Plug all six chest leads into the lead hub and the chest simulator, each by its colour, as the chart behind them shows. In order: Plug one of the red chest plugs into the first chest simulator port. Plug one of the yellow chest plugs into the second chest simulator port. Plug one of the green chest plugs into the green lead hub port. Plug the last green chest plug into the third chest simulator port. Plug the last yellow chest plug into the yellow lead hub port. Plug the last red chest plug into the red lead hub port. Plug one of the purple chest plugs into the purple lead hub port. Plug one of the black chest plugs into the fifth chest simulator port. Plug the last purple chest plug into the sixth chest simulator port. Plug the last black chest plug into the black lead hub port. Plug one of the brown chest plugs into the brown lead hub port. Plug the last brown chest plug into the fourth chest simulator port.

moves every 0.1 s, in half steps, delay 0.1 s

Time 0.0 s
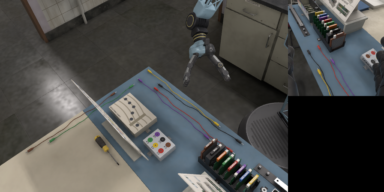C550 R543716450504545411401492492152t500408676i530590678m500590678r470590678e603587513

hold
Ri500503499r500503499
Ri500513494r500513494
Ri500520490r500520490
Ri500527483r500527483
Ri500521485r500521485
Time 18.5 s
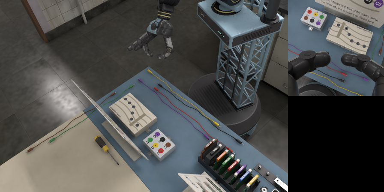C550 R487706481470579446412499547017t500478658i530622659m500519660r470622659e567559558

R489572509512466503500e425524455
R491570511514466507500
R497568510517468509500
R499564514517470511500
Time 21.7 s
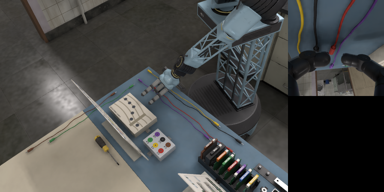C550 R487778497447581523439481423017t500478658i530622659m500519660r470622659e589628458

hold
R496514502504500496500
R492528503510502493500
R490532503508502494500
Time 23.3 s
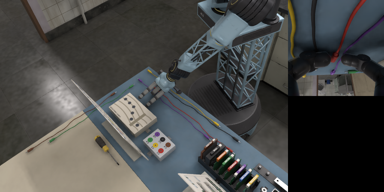C550 R483785501450582527437488423017t500479657i530622659m500519660r470622659e578632457

hold
hold
Rt500503501i500503498m500497500r500503498
Rt500504500m500495500
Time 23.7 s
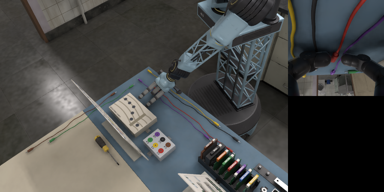C550 R483785501450582528437488423016t500479657i530622659m500519660r470622659e578632457

Rt500504500
Rt500504500m500495500
Rm500495500
Rt500503500m500495500
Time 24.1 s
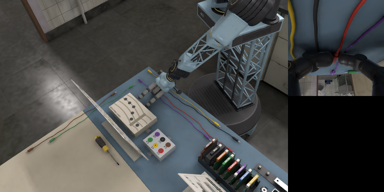C550 R482785501450582527437488423005t500484657i530624657m500513660r470624657e578632457

Rt500501499i500500501m500496498r500500501
Rt500503499i500496504m500494497r500496504
Rt500504498i500493506m500493496r500493506
Ri500495505m500492496r500495505
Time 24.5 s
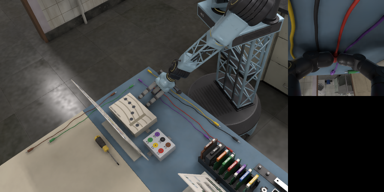C550 R482785501450582527437488423004t500484658i530621660m500512660r470621660e578632457

Rt500505498i500497503r500497503
Rt500506497i500497502m500491495r500497502
Rm500490495
R498488502496502500500i500497502m500489494r500497502
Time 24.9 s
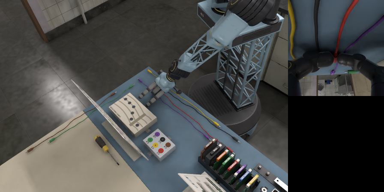C550 R482785501450582527437488423004t500484658i530617663m500512660r470617664e578632457

R494462506488508501500t500507497i500494504r500494504
R487442517480512501500t500508496i500493505m500488493r500493505
R478440529474516500500i500493505m500487493r500493504
R468448540470518498500t500509495i500494504m500486492r500494503
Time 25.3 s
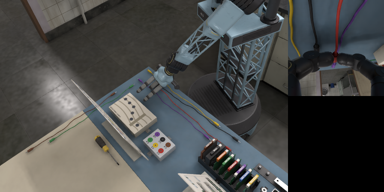C550 R481776503451585522433480429004t500484658i530611667m500512660r470611668e575623461

R463454544468518498500r500495503
R463456546466520500500t500510494i500497502m500485491r500497502e411428578
R461460549466520500500i500497502m500484491r500497502e419436575
R461462547468520498500t500511494i500497502m500483490r500497502e423448577
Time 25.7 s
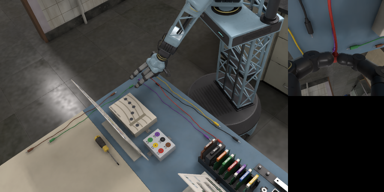C550 R473766512454588507424464446004t500484658i530606671m500511660r470605671e557606477

R459464547468518498500r500496502e431454577
R462466538468518498500t500512493i500498501m500482489e435458578
R468468528468518496500m500481488r500497502e437456586
R471470510466518496500t500512492i500498501r500497502e443458588
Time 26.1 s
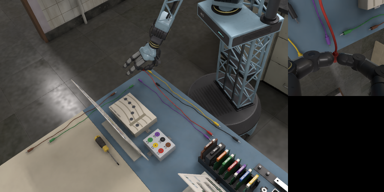C550 R465759520455589493417455467004t500484658i530603673m500511660r470601673e542596493

R474474494466518496500t500513492i500497501m500480487r500496502
R478480473468518496500e461470577
R483482455468518496500i500496502m500479486r500497501e470478562
R488486437466518496500i500495502
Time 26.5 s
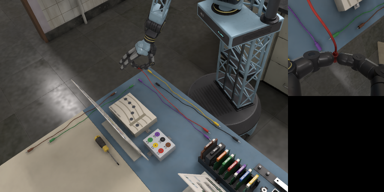C550 R459754515455586476412452494004t500484659i530599674m500511660r470596676e531587513

R493490416466518494500
R496494402468516494500
R501496396472516494500e501510484
R505500391472514496500
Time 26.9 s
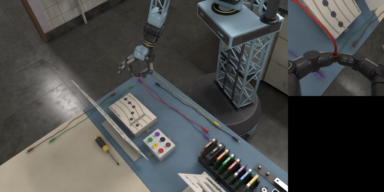C550 R458752498455581464411456514004t500484659i530595676m500511660r470595676e529586515

R505500389474514496500
R503500394474514494500
R503498394474514494500e504520468
R503502392474516496500e505526460
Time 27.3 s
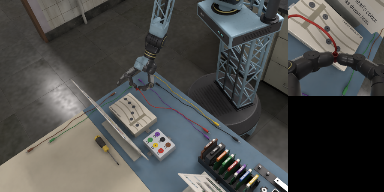C550 R459752472453574453412466534004t500484659i530595676m500511660r470595676e530591508

R505506391474516496500e501530460
R501510394472516494500e497536458
R498516398470518494500
R494528408472520494500
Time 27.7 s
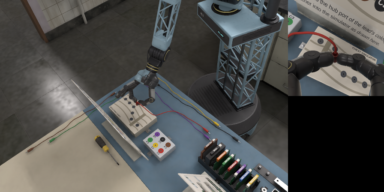C550 R459753451450568446416477548004t500484659i530595676m500511660r470595676e530595501

R493542426472520494500
R489548451476516496500
R486550475480514497500
R489536491486510499500
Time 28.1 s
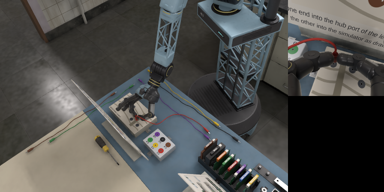C550 R457762436445559441422491562004t500484659i530595676m500511660r470595676e525608492

R494518498e491524487
hold
hold
hold
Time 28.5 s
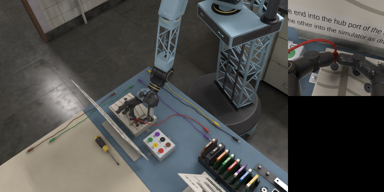C550 R456765435444557440425494565004t500484659i530595676m500511660r470595676e522614489

R500500502
hold
hold
Ri500512493r500512493
hold
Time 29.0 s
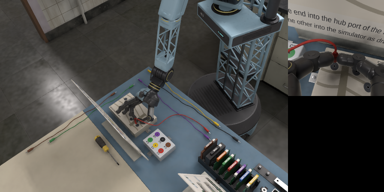C550 R456765436444557440425494565004t500484659i530595676m500511660r470595676e522614489

Ri500512493r500512493
Ri500512492r500512492
Ri500512492r500512492
Ri500509493r500510493
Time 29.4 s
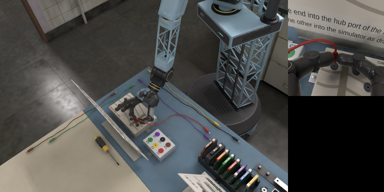C550 R456765436444557440425494565004t500484659i530611666m500511660r470612666e522614489

Ri500506496r500507495
Ri500504497r500506496
hold
hold
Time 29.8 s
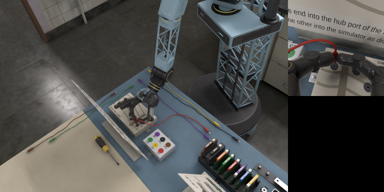C550 R456765436444557440425494565004t500484659i530619660m500511660r470622659e522614489

hold
hold
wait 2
R502502502496500496500
R502506506492500495500
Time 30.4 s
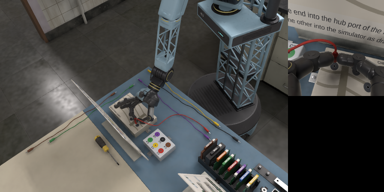C550 R456766436444557440425495565004t500484659i530620660m500511660r470623658e521614490

R501506510492500495500
R501506508494498496500
R502506502
R500508502
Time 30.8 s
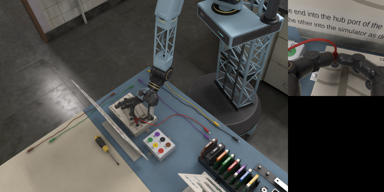C550 R457767437446555437424500565004t500484659i530620660m500511660r470623658e518615492

R500508500
R500510500
R500510500
R500510502
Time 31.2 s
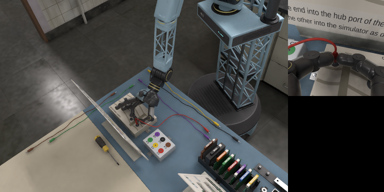C550 R457769437446555437424500565004t500484659i530620660m500511660r470623658e517617491

R500512502
R500512500
R500510500
R502508500i500502499r500504496
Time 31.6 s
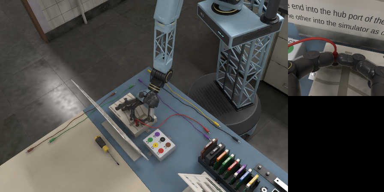C550 R457770437446555437424500565004t500484659i530620660m500511660r470624658e516619490

R500506502
Ri500502499r500504496
Ri500503498r500504496
Ri500503497
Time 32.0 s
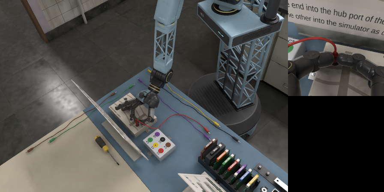C550 R457771437446555437424499565004t500484659i530624657m500511660r470625656e516619490

Rt500510494i500502499m500484490r500502498
Rt500503498m500494497r500501500
Rt500499500i500499500m500500501r500499501
Ri500499501m500501500
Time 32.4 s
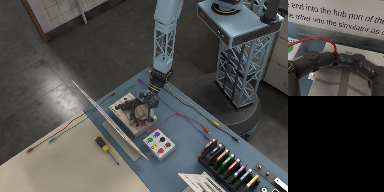C550 R457771437446555437424499565004t500484659i530625657m500511660r470626656e516619490

Rt500499500r500500501
Rt500498500m500502499r500499501
Rt500496500m500504500
Rt500494500m500507500
